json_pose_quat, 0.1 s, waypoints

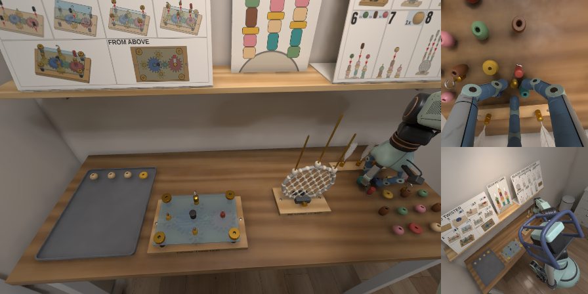R 460 -293 37, 2 -1 -100, 60 80 1, 29, tips 0 -22 146, 20 11 147, -19 11 147. Base. Head -3 42. Camera 105 206 518, 74 -4 -67, -5 -100 0
{"arm": {"position": [0.460, -0.293, 0.037], "rotation": [0.010, 0.316, 0.949, 0.000], "gripper": 0.029, "thumb": [0.000, -0.022, 0.146], "index": [0.020, 0.011, 0.147], "middle": [-0.019, 0.011, 0.147]}, "base": [0.000, 0.000, 0.000], "head": [-0.051, 0.733]}

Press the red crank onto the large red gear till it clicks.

{"arm": {"position": [0.460, -0.293, 0.017], "rotation": [0.001, 0.309, 0.951, -0.003], "gripper": 0.030, "thumb": [0.000, -0.023, 0.146]}, "head": [-0.055, 0.734]}
